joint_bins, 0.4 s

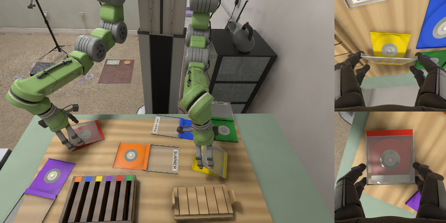R joints 13 10 66 22 59 -136 3, 546 -269 44, -13 17 -98, 80 60 0, 106, tips 18 -63 148, 18 59 148, -18 65 146, -18 -64 146. L joints 0 -2 72 37 28 -130 35, 559 281 81, 4 32 -95, -99 11 0, 114, tips 18 64 147, 18 -66 146, -18 -58 148, -18 57 147. Torso joints 653. Base. Camera 906 152 662, -66 -6 -75, -14 99 4

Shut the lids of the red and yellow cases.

128 128 128 128 128 128 128 215 128 128 128 128 128 128 128 128 128 128 128 128 127 125 117 129 125 145 126 201 128 129 129 128 128 128 128 127 128 128 128 128 128 128 128 128
